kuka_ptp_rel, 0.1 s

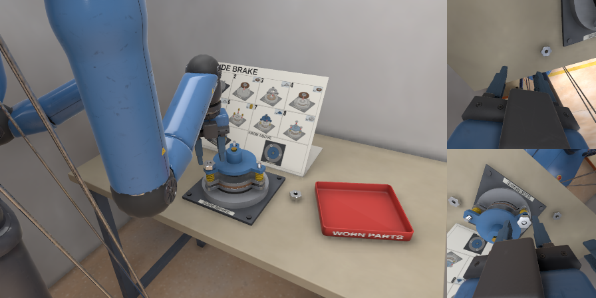R joints -23 -5 117 0 -112 152, 367 -93 141, 0 0 -100, -78 63 0, 45. L joints -23 -15 125 0 -110 0, 313 117 133, 0 0 -100, -38 -92 0, 58. Torso joints 830. Base. Camera -140 -574 586, 65 56 -52, 63 -77 -4

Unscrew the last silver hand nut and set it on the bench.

R: PTP_REL {A1 -0.06, A2 -0.19, A3 -1.13, A4 0.03, A5 1.35, A6 0.94}
